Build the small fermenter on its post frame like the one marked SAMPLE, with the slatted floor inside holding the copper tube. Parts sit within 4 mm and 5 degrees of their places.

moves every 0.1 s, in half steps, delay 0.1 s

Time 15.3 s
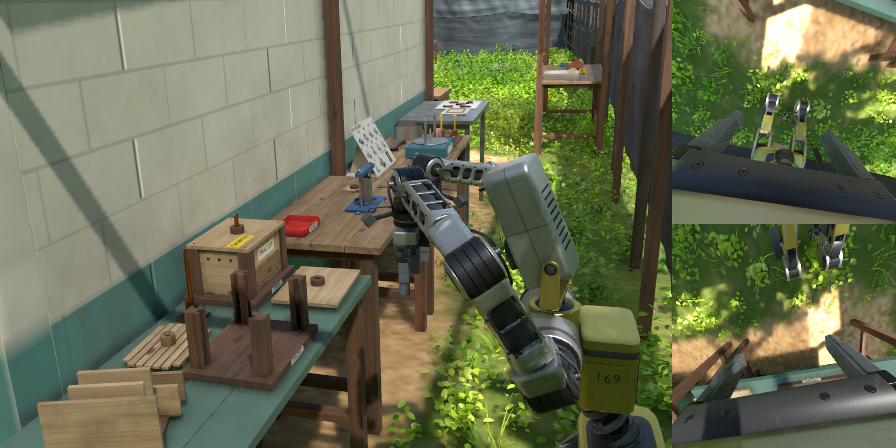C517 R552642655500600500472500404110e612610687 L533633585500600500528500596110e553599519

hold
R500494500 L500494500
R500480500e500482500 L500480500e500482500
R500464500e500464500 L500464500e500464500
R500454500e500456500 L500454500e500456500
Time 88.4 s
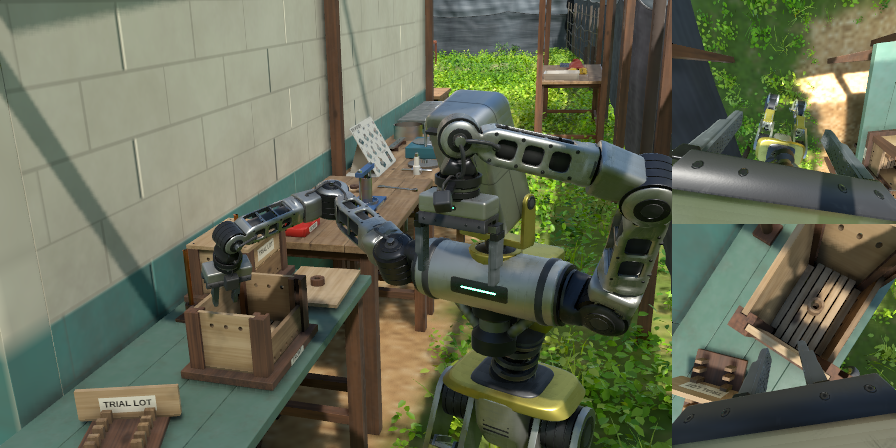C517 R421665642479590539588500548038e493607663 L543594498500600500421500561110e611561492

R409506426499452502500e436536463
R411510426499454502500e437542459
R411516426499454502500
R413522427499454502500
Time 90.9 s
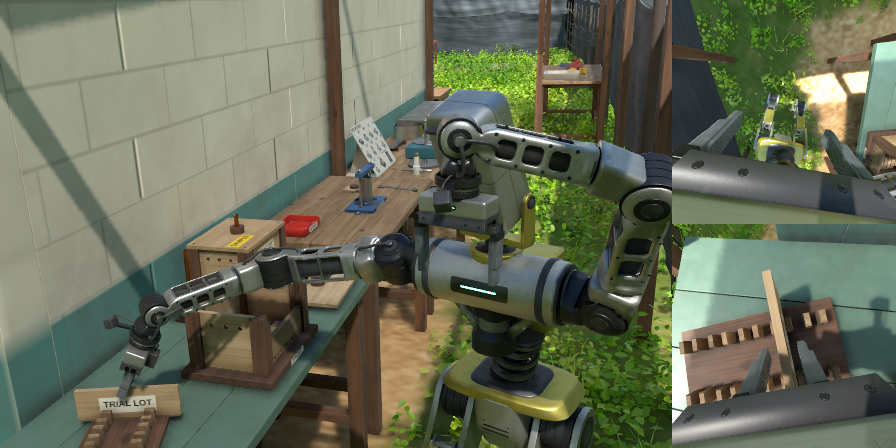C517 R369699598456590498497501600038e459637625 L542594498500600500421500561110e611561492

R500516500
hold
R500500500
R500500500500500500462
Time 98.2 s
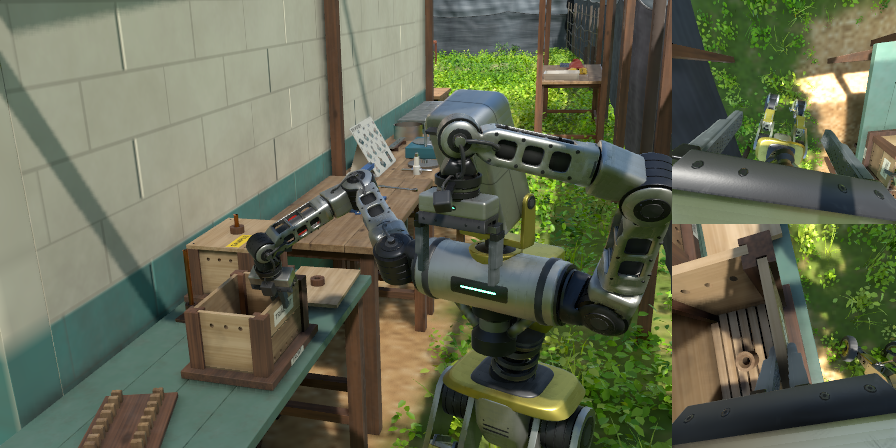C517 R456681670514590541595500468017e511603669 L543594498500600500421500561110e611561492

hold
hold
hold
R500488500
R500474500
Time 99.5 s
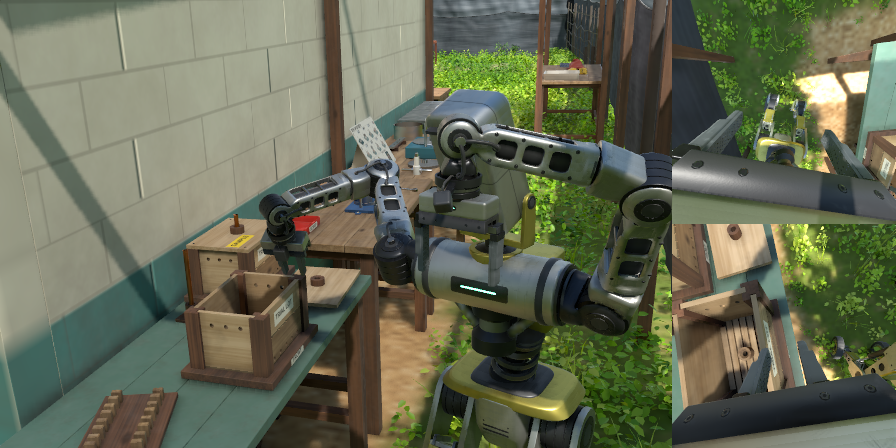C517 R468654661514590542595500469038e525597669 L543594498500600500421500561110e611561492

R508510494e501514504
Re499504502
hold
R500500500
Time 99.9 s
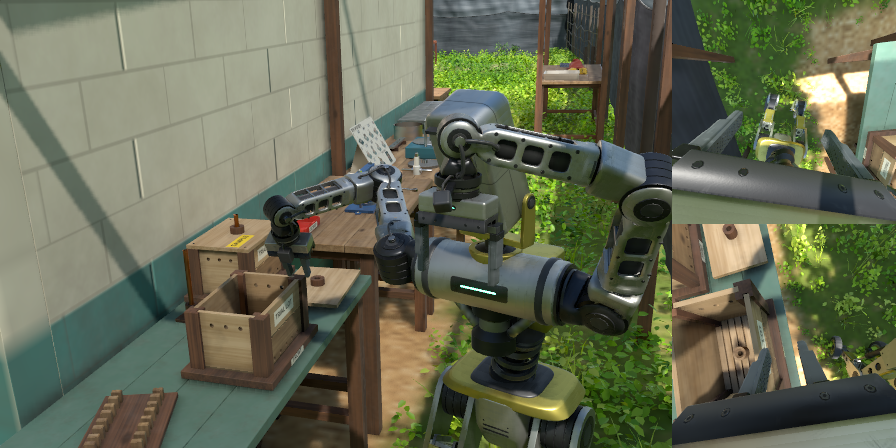C517 R470655660514590542595500468038e526600670 L542594498500600500421500561110e611561492

hold
B497500506
B491500516
B484500527
R500500500 B477499538
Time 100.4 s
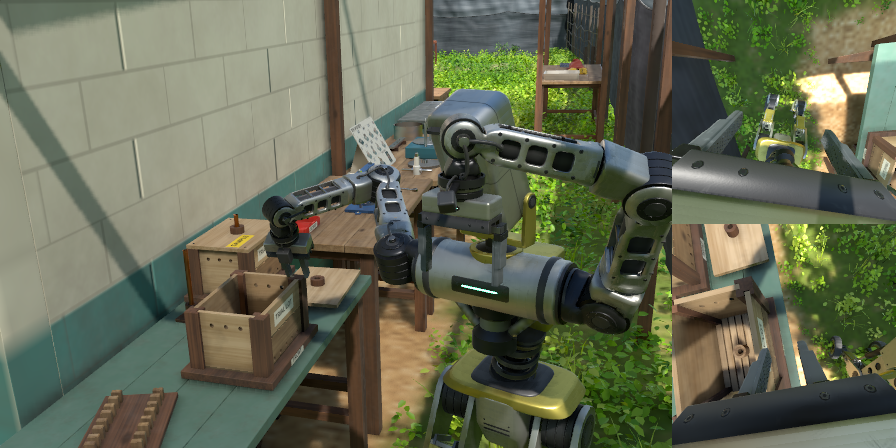C517 R469655659513590542596499470038e525600670 L545594498500600500420500560110e614561494

B471499548
L502500501 B467498556
B463498563
R500500500 B459497569
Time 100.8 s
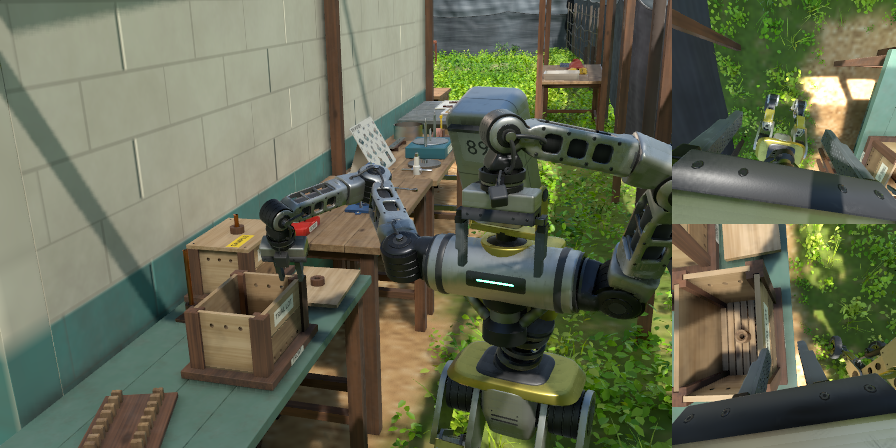C517 R465655652507590543599500484038e519600672 L563594504500600500412500548110e632561510

B457497574
R500500500 B455497576
B455497577
B455497576
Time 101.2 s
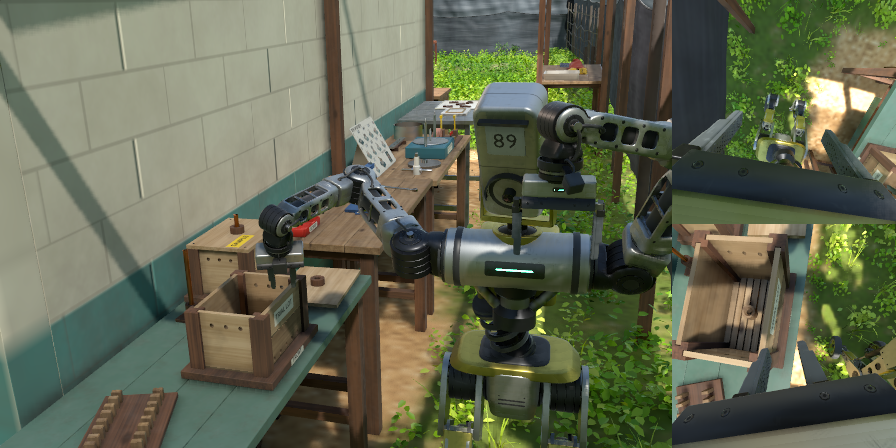C517 R460655641498590544600500506038e508600672 L589594519500600500404500527110e655561539

B457497574
B459497570
B463497564
B467498557
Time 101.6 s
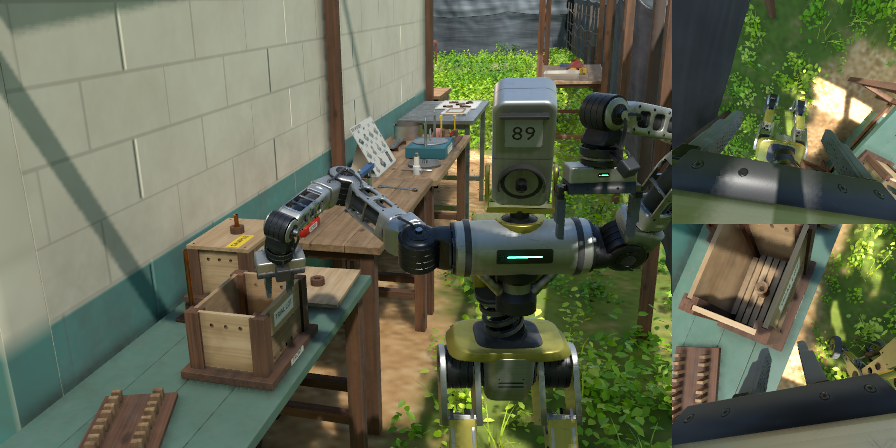C517 R459655629488590542596500529038e498600670 L612594539499600500400499504110e671561574

B472499548
R500500500 B477499539
B483499529
B489500518
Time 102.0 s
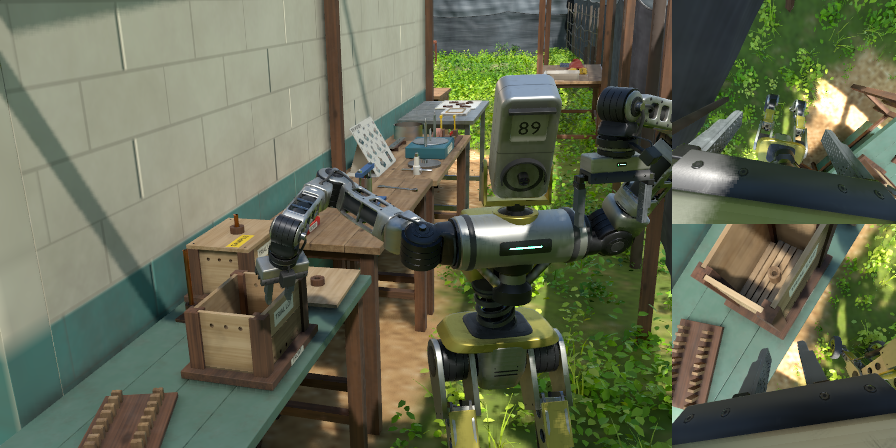C517 R459655621481590540590500543038e492600667 L624594555499600500401499489110e678561599

R500502500 L499500498
R499500502 L499500498 B500500495
B501500484
B500500473
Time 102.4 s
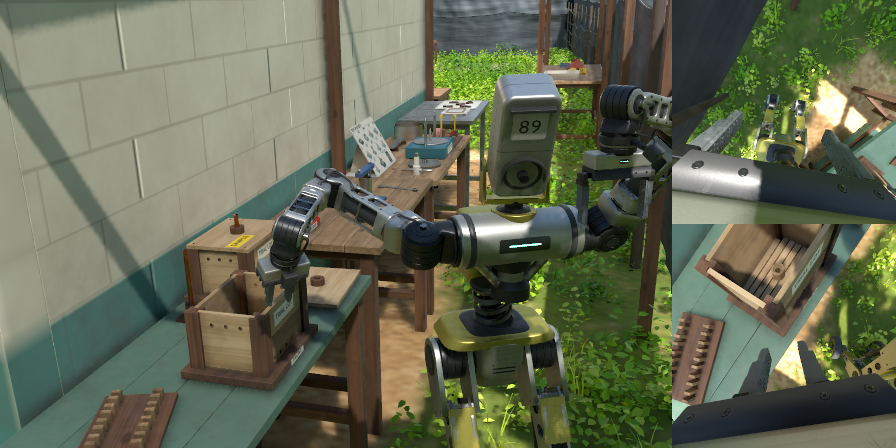C517 R459655620480590539589500546038e491600667 L626594559500600500401500486110e678561604

R499500502 B500500462
B500500453
R499500502e499510502 L498500499 B500500444
B499500437
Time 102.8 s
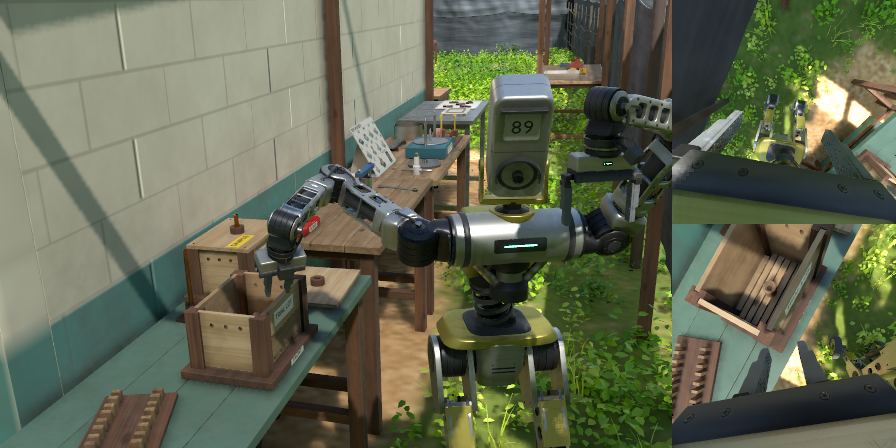C517 R458655635485590541593500536038e495600678 L616594556500600500400500497110e673561595

B499500431
B500500427
B500500424
B500500423
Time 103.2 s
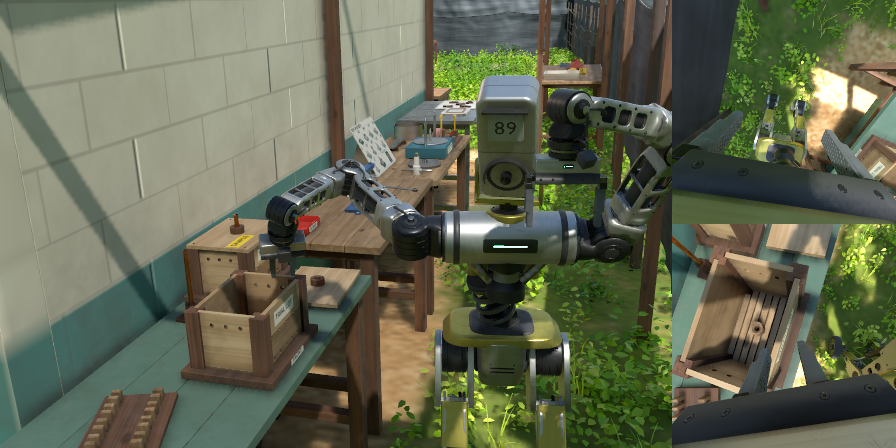C517 R460655665494590543599500515038e505602699 L599594554500600500402500518110e662561580

R501500502500502500500 B500500424
B500500426
R500500500 B500500430
B500500436
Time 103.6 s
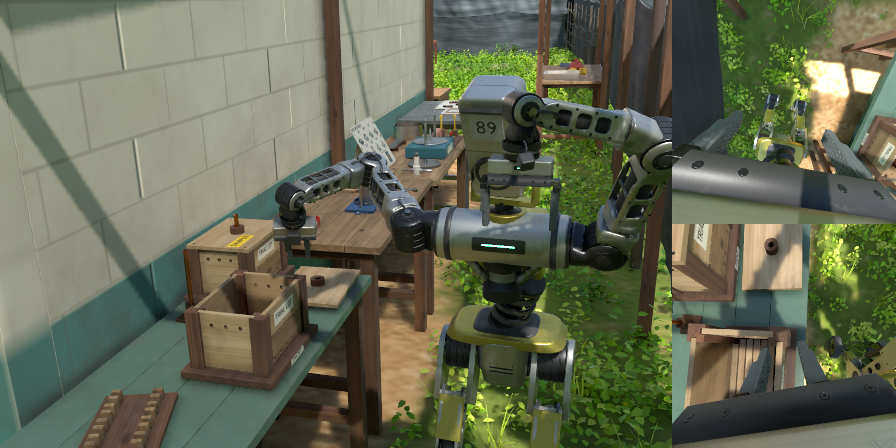C517 R470655696504590543600500491038e522602719 L579594555500600500409500541110e647561566

B500500443
R501500498 B500500450
R499500498 B500500459
B500500470
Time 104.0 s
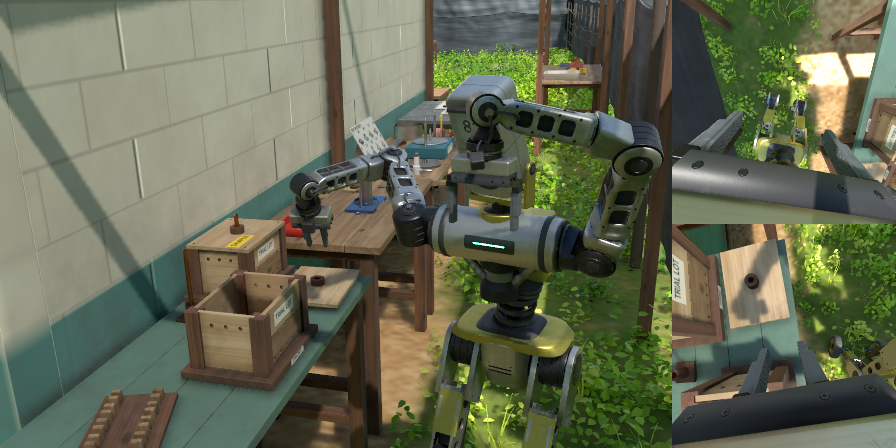C517 R482655718512590542596500473038e538602731 L564594560500600500417500556110e633561558

B500500482
R501500498 B500500492
R499500498500498500500 L502500499
hold
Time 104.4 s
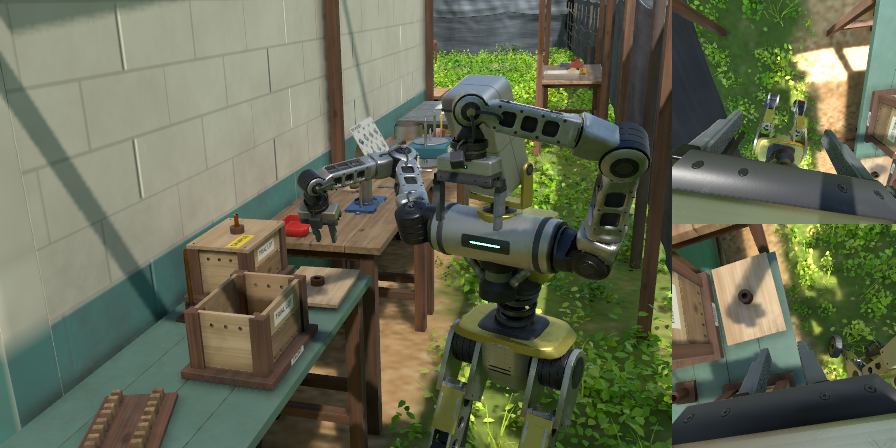C517 R487655725515590541594500467038e543602734 L559594562500600500421500562110e627561556

hold
hold
R487500502502494499500
R469498506504488499500
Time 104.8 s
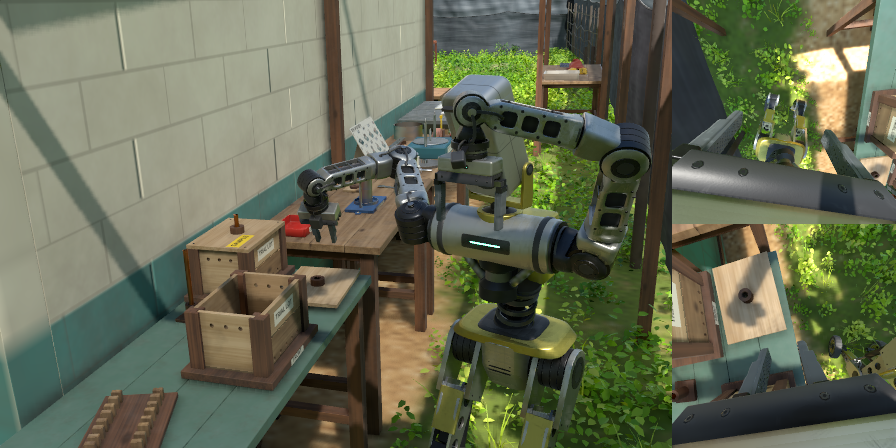C517 R487655724514590541595500468038e543602734 L559594562500600500421500562110e628561556

R443498510507478498500
R420498516511468499508
R403498520513462498500
R394496519515458500500e435504487
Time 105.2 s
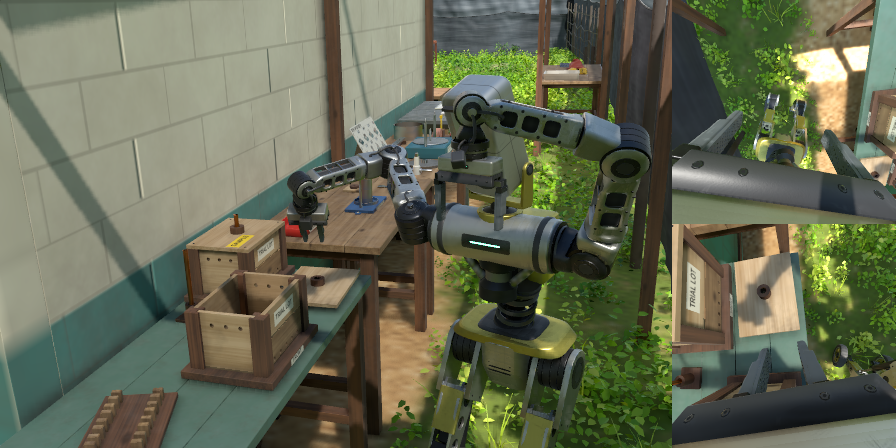C517 R475655727508587548599500484043e534600733 L559594562500600500421500562110e628561556

R390496520516456503500e441508487
R390496520516456503500e446508486
R388498520516458503500
R389498518515456504500
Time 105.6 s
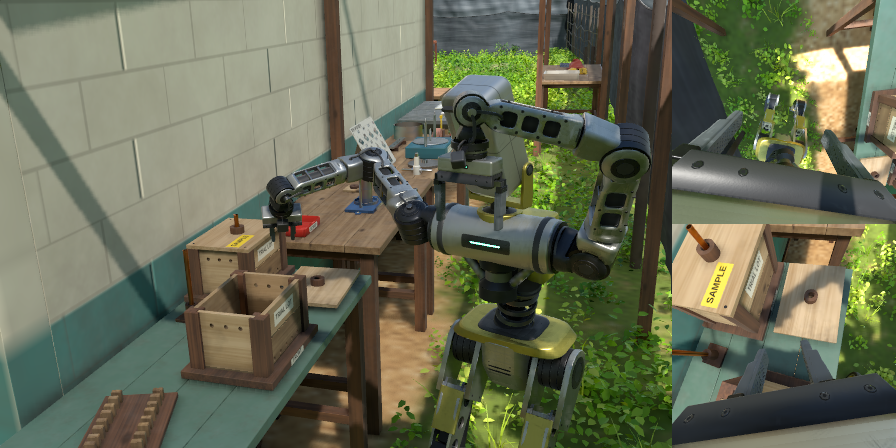C517 R451654731491581557599499515046e521601730 L559594562500600500421500562110e628561556

R389496518515456506500
R389496518514456508500
R387498515512456510500
R387498515512456510500
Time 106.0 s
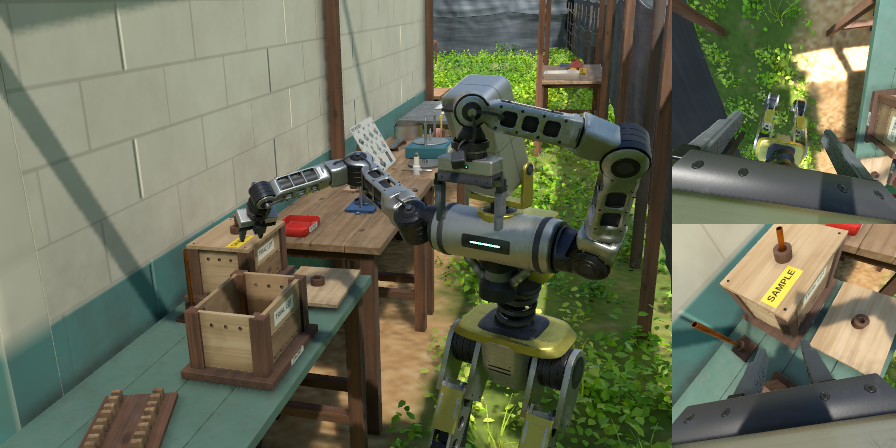C517 R427653735470574560589499546046e511604727 L559594562500600500421500562110e628561556

R387498515513456512500
R388500513511456512500e463530483
R388500511511456514500e460534480
R390502512509456513500e457536475
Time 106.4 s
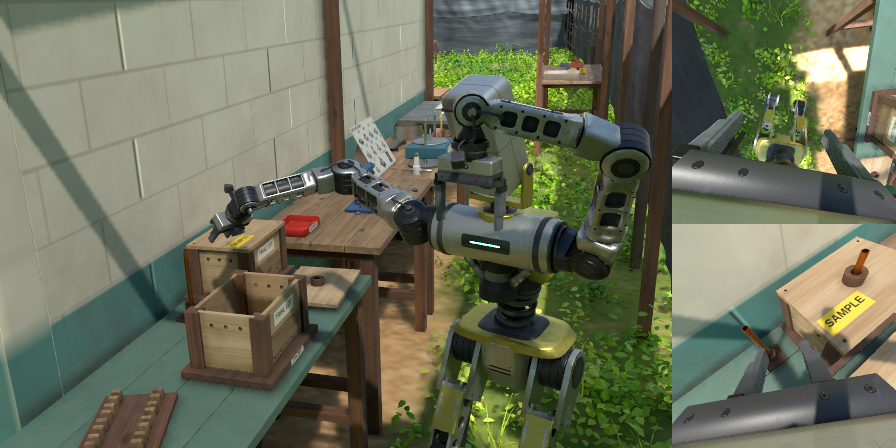C517 R402653738446566552569500572046e502609723 L559594562500600500421500562110e628561556

R397504510509460513500e453538468
R408508509506464514500e452544463
R436510504503472511500
R463508504502482507500
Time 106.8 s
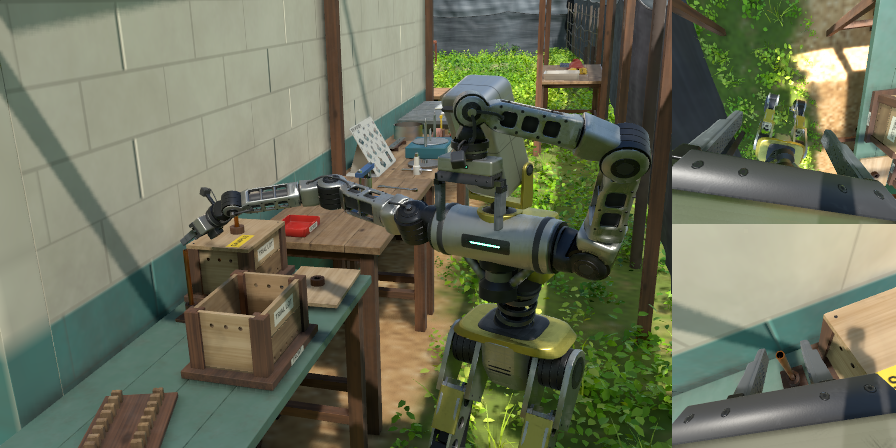C517 R380655740427558536545500589046e492618716 L559594562500600500421500562110e628561556

R482504503
hold
hold
hold
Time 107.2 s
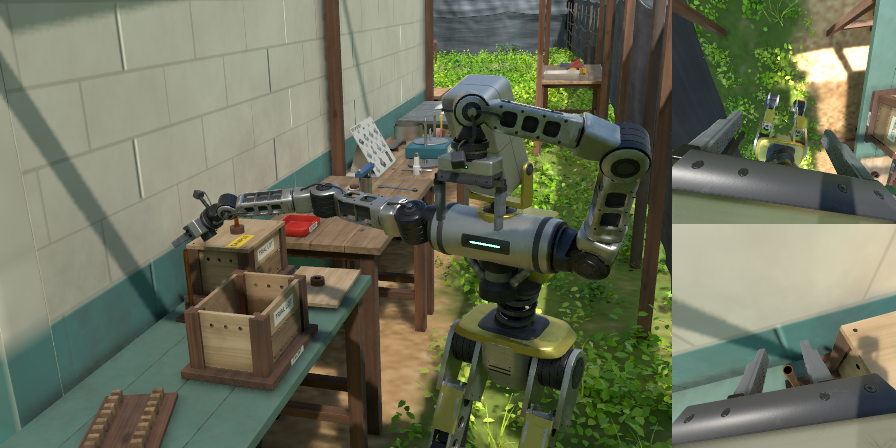C517 R375656740423556531537500593046e488621712 L559594562500600500421500562110e628561556

hold
R501508498
R501520498
R501532498499498502500
R501542498
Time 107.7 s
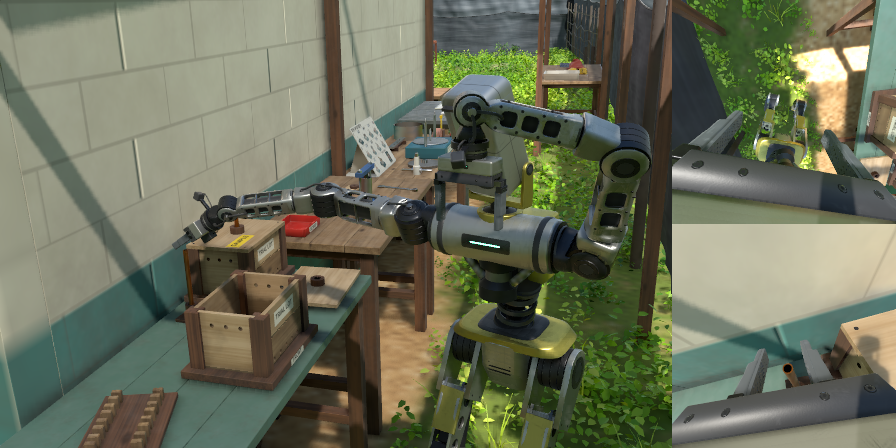C517 R375658740423555531537500593046e488621712 L559594562500600500421500562110e628561556

R501544498
R501540498
R500532500
R502522501
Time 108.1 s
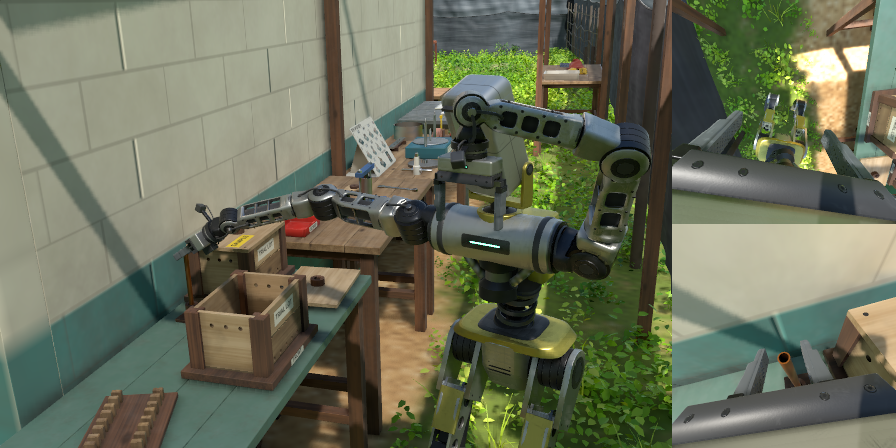C517 R375667740422555530537501593046e487622711 L559594562500600500421500562110e628561556

R502512501
R500504500
hold
R501500498502500501460
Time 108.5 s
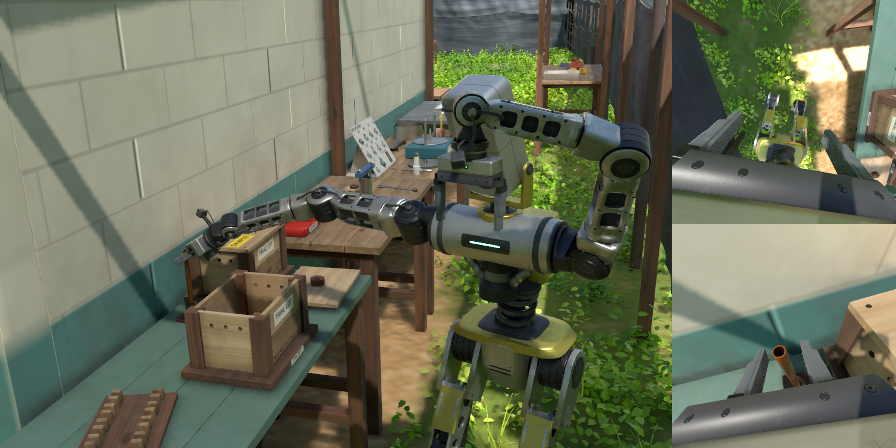C517 R375670740422555530537501593046e487623710 L559594562500600500421500562110e628561556

R500498500502500501460
R500498500500500500475
hold
hold
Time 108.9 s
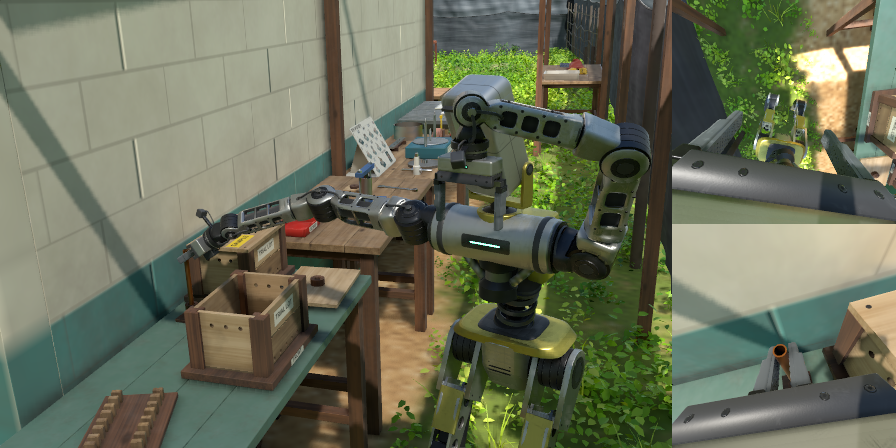C517 R375670740422555531537500593014e487623711 L559594562500600500421500562110e628561556

hold
R500486500
R500468500
R500442500500498500500
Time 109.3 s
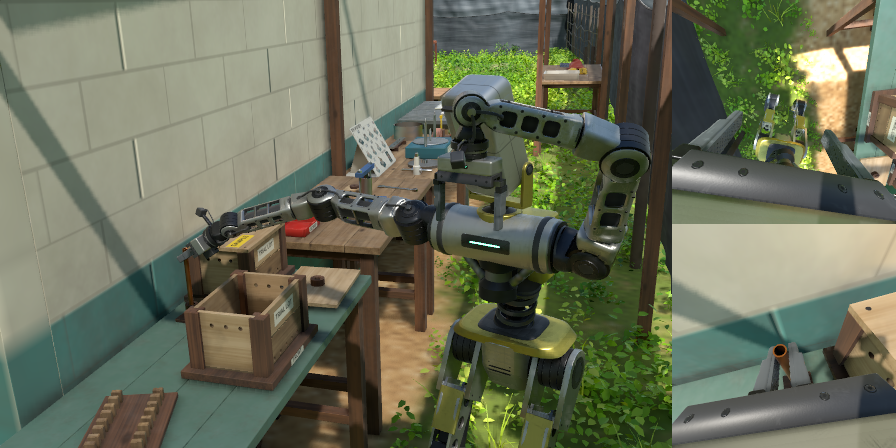C517 R375668740422555530537500593014e487623711 L559594562500600500421500562110e628561556

R503420497500494500500
R513408483499488502500
R524404467499484502500
R536408454500480500500
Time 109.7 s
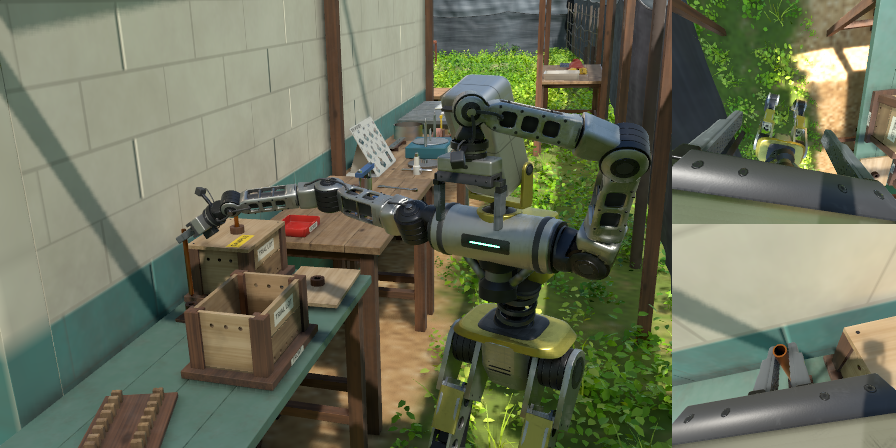C517 R377651737420555526531501595014e492618715 L559594562500600500421500562110e628561556

R543416446500478500500e551472538
R549426439499480502500e552480536
R553434434499480502500e549480531
R556440431500478500500e549474525
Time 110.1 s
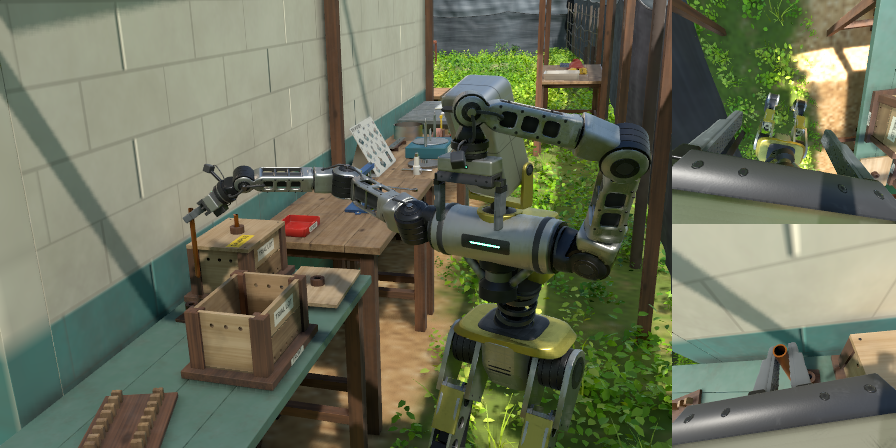C517 R387633725417554514516500599014e503612724 L559594562500600500421500562110e628561556

R559446426500478500500e546480522
R562454422500480500500
R565460421498480499500
R565470419498480499500
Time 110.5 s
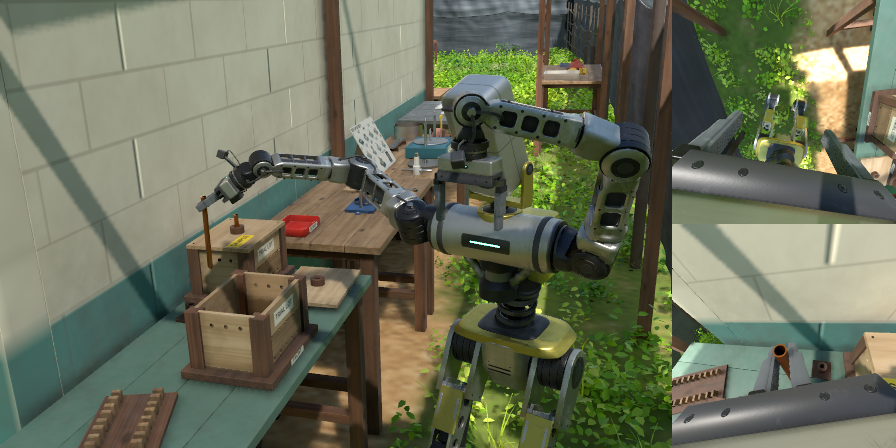C517 R400621709416554501501500600014e513607729 L559594562500600500421500562110e628561556

R568482416498480499500
R569498414498478499500
R568514416500478500500
R564538423498480499500
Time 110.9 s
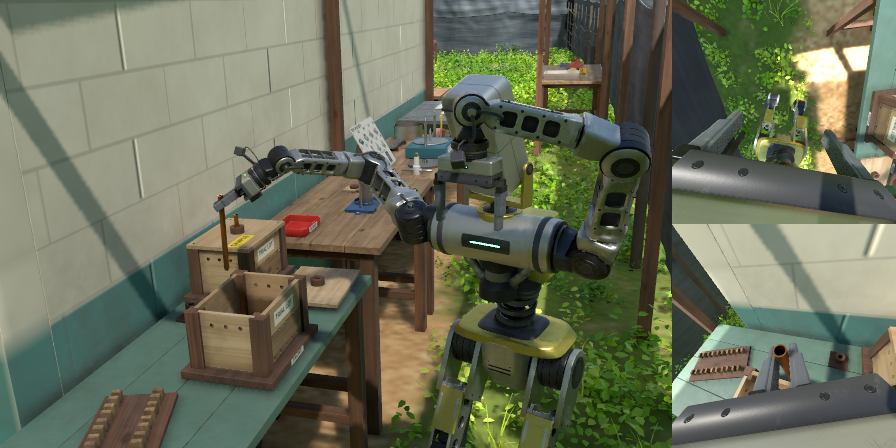C517 R416618691416553488485500599014e522605732 L559594562500600500421500562110e628561556

R557560431499480498500e526520512
R543580444499478498500
R531592457500478500500
R523594471500480500500
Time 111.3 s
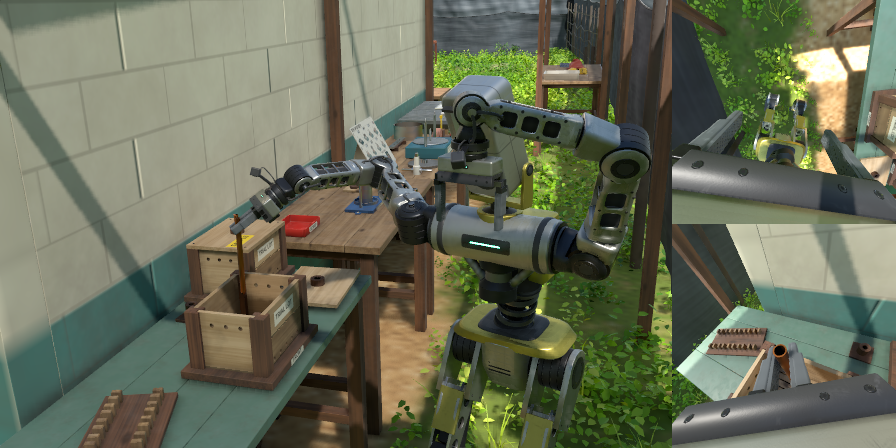C517 R427632677419554475470500595014e528608734 L559594562500600500421500562110e628561556

R516588482498484499500
R507566492501488498500
R503540497501492498500
R501518498
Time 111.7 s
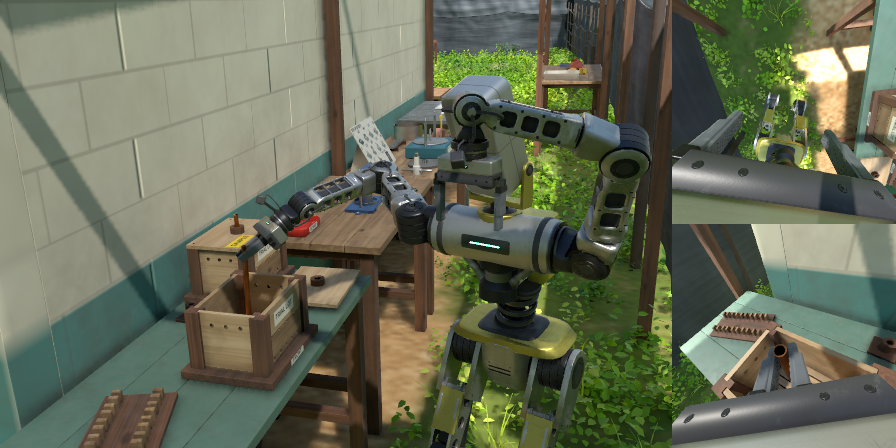C517 R430649674423554466460500591014e530612735 L559594562500600500421500562110e628561556

R500506500
hold
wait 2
R500506500
R502516499
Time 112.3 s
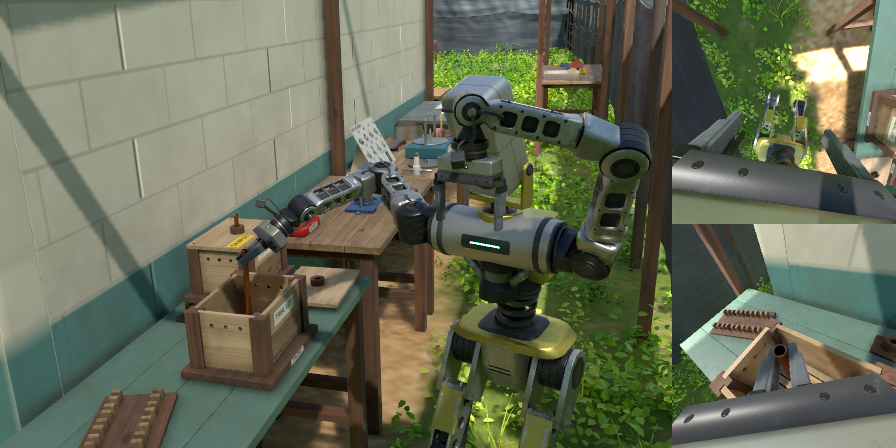C517 R430650674423554465459500591014e530612735 L559594562500600500421500562110e628561556

R502520499
R501522498
R500522500
R500518500
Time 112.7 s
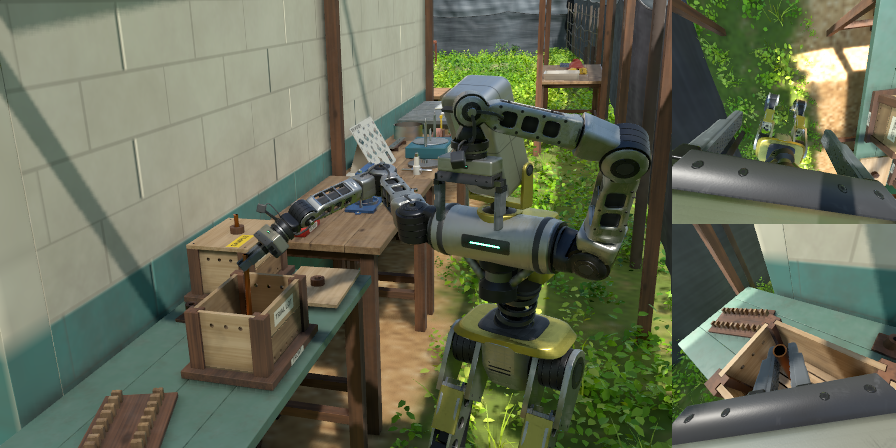C517 R430654673423554465459501591014e529614736 L559594562500600500421500562110e628561556

R499516502
R500514500
R500508500
hold
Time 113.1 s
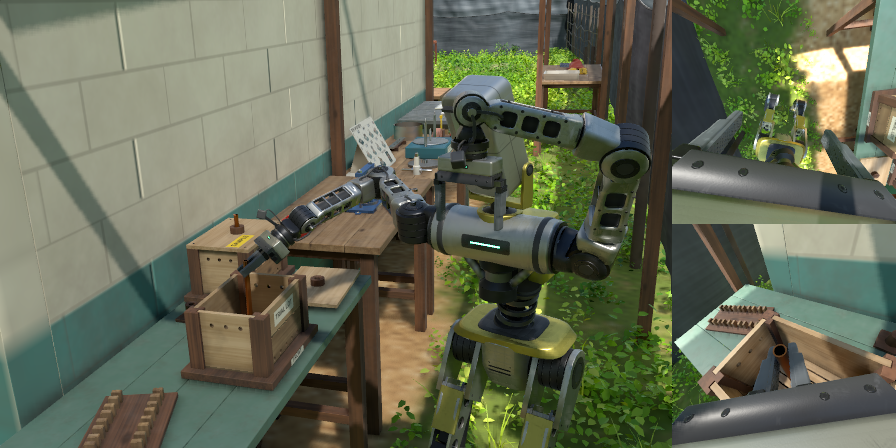C517 R430658674423554465459501591014e529616736 L559594562500600500421500562110e628561556

hold
hold
R500508500
R500516500
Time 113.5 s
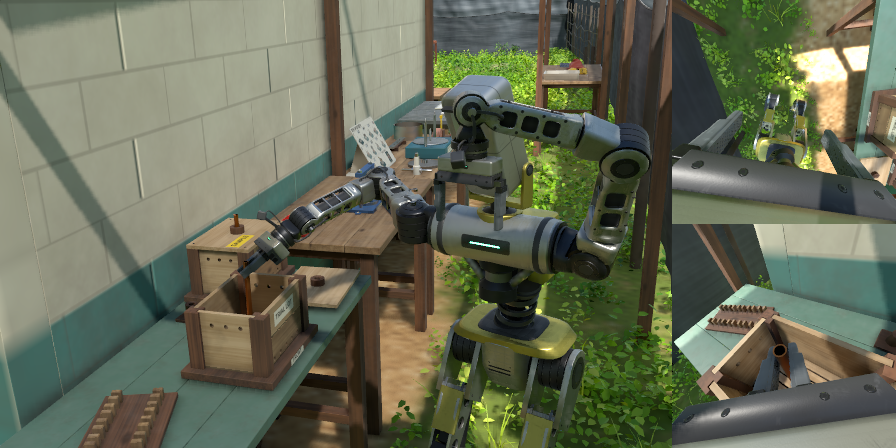C517 R430659674423554465459500591014e529616736 L559594562500600500421500562110e628561556

R500516500
R500514500
hold
hold
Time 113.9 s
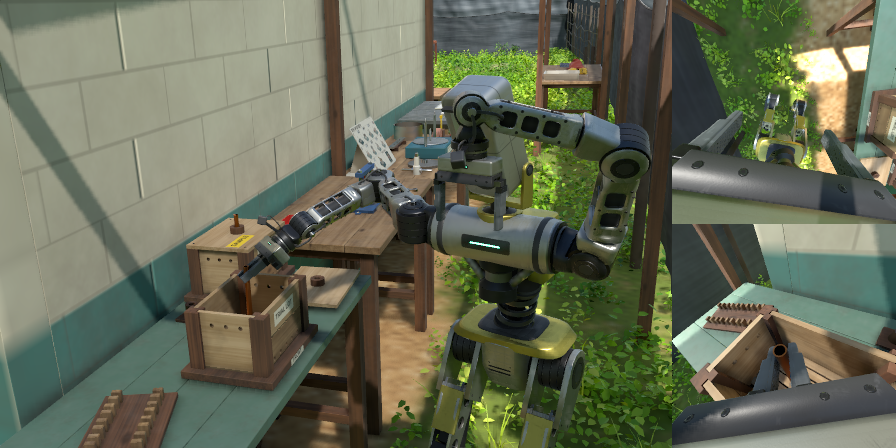C517 R430662674423554465459500591014e528619736 L559594562500600500421500562110e628561556

R500502500500500500510
hold
hold
hold
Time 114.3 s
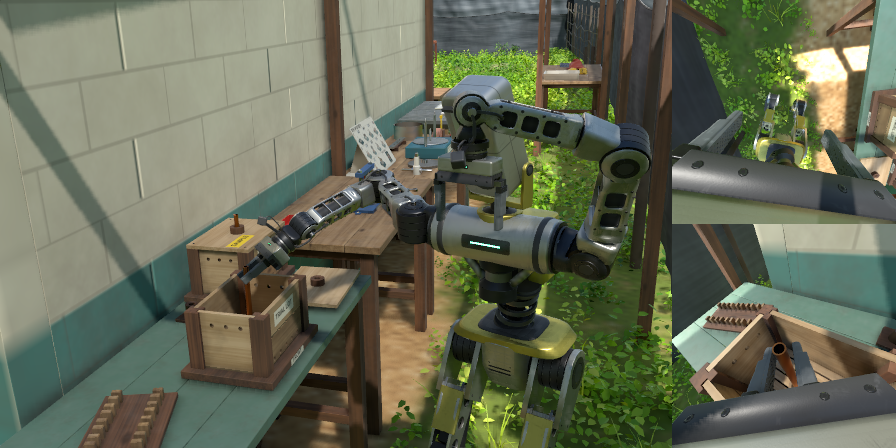C517 R430662674423554465459500591024e528619736 L559594562500600500421500562110e628561556

hold
hold
hold
hold
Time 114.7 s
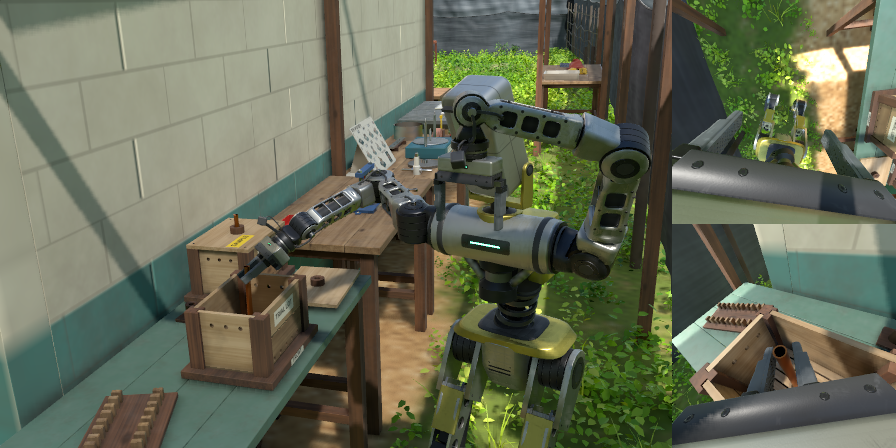C517 R430662674423554465459500591024e528619736 L559594562500600500421500562110e628561556

R500486500
R500468500
R503446505502498499500
R506434514504498495500e520446497
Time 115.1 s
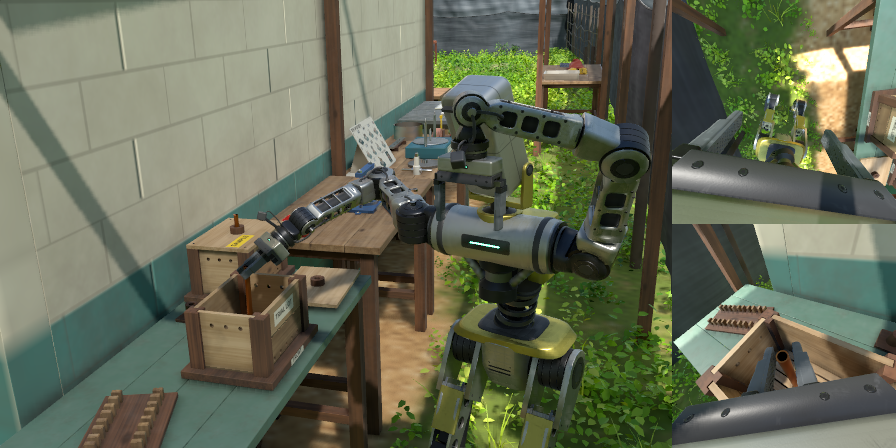C517 R430657674423554465459500591024e529617736 L559594562500600500421500562110e628561556

R519460543506494487500e535472502
R531496572510488480540e546500507
R537520588511486476540e547518510
R542532593513484477540e540526507
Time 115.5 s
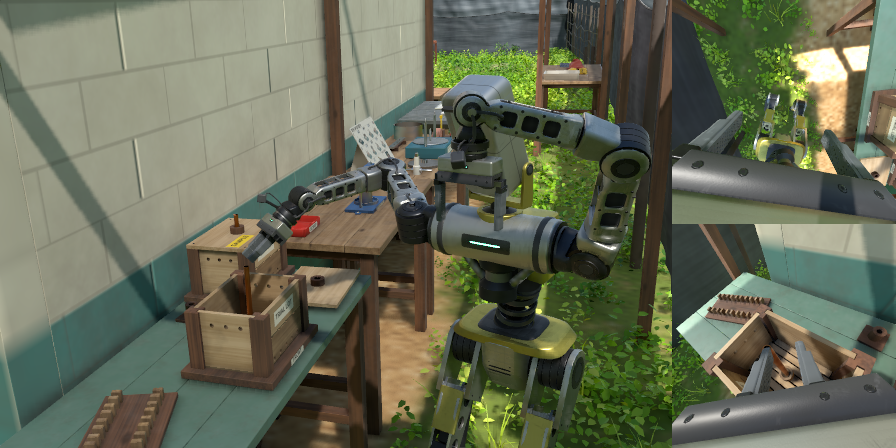C517 R435651686432564465454500589048e536611736 L559594562500600500421500562110e628561556

R543538594514484475514e534522506
R543540594516484475500e518518503
R543544596517484476500
R543546596517484476500
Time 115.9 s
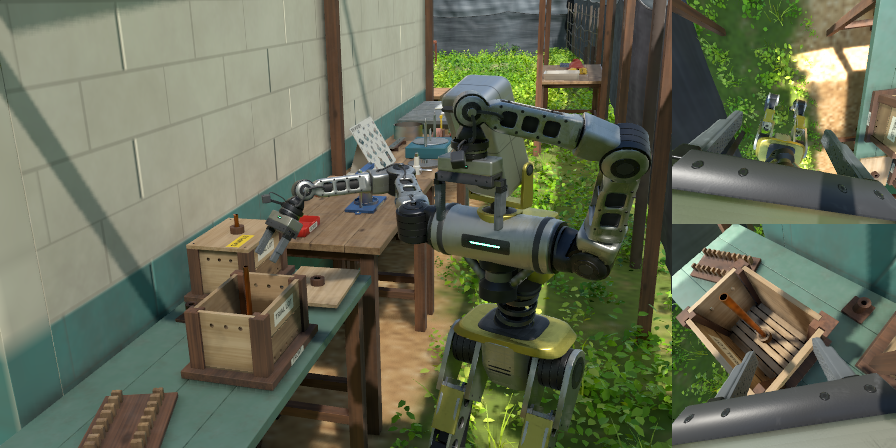C517 R444660706449579465443500582077e543616737 L559594562500600500421500562110e628561556

R543544596519484476500
R540544597519484476500
R540546597519486476500
R541546595521486479500
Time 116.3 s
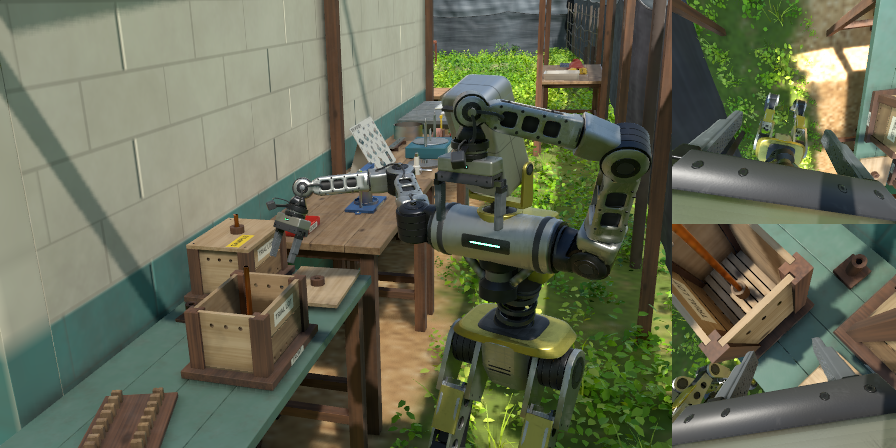C517 R453670728469591472434500575077e543615737 L559594562500600500421500562110e628561556

R541548595523484480500e484502499
R540548597523484480500e477506500
R540548597523486480500e480506498
R539548597522486481500
